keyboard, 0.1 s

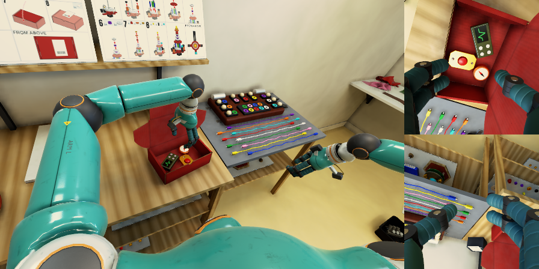R 429 507 452, -23 89 40, -68 15 -72, 36, tips 0 -27 145, 12 26 147, -12 26 146. L -3 509 533, -6 99 8, -77 -10 63, 56, tips 0 37 145, 12 -35 146, -12 -35 146. Base. Camera 701, 10 66 74, 99 -15 0

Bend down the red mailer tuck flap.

L> d5 w2 e1 B 1 -5 1.1
